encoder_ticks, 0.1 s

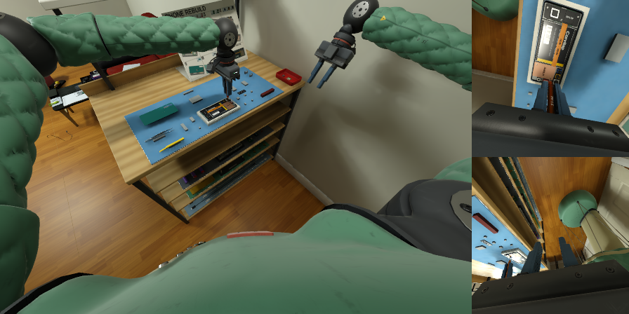R joints 75 79 -69 111 -61 93 -81, 614 -455 157, -21 45 -87, -91 -41 0, 34. L joints 96 15 -98 94 95 -83 -167, 747 -136 84, 0 0 -100, 91 42 0, 12. Torso joints 578. Base. Camera 131 -23 504, 54 -13 -83, -24 -97 0
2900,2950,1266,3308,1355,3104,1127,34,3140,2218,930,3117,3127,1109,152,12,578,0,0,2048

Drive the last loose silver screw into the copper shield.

2900,2950,1266,3308,1355,3104,1127,34,3140,2218,930,3116,3127,1109,165,0,578,0,0,2048
